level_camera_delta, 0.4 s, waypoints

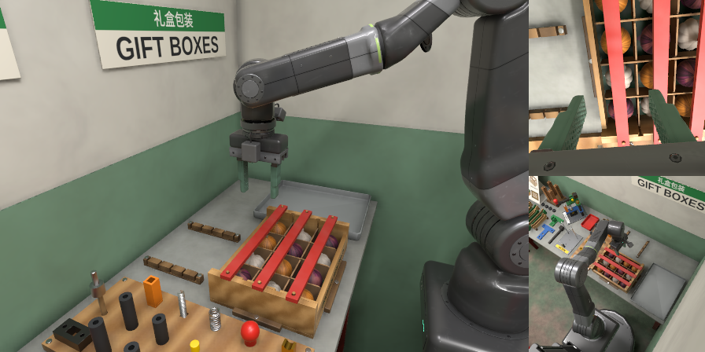R -12 300 617, 0 100 0, 91 0 -42, 60. Base. Camera 499, 0 40 92, 100 0 0

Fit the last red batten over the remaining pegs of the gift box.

done
